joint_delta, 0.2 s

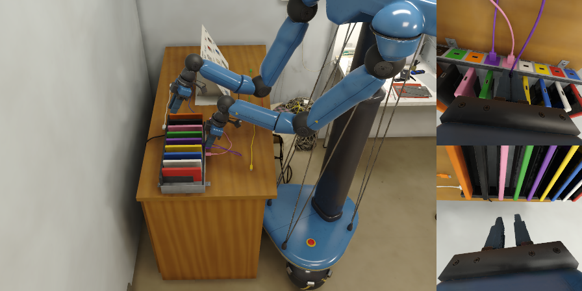R joints 16 16 107 7 -96 -7, 594 -332 976, 48 -1 -88, 10 99 4, 23. L joints -48 26 71 -8 -78 25, 490 -197 843, 31 -14 -94, 40 91 0, 6. Torso joints 699. Base. Camera 923 887 1915, -30 -67 -68, -91 42 -1

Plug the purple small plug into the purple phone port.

R500500499500500500500 L501502497500501499512
